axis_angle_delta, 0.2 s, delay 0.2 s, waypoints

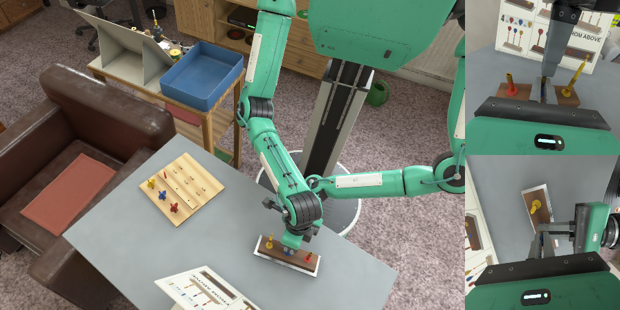R 593 -8 103, 1 1 -100, -100 4 -1, 5. L 593 -6 60, 96 -9 -26, -10 -100 0, 8. Base. Camera 992 -23 1012, -55 -23 -80, -39 92 0

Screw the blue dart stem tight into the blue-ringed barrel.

right position: 0.0 0.0 0.1; rotation: -0.47 0.64 0.61 0.2; gripper: 2.2
left position: 0.0 0.0 0.0; rotation: -0.19 0.50 -0.84 0.2; gripper: 2.6
base: 0.0 0.0 0.0
